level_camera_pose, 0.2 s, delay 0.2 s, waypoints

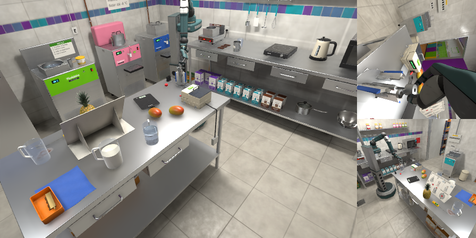R -18 716 1835, -51 81 -28, 47 0 -88, 11, tips 15 29 124, 15 64 125, 6 45 63. Base. Camera 1823, -3 59 81, 100 5 0
R496679709449581472547500412011t500500500i500500500m500500500 B500500500

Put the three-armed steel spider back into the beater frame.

R496683709451584476544500410000t501517495i503484495
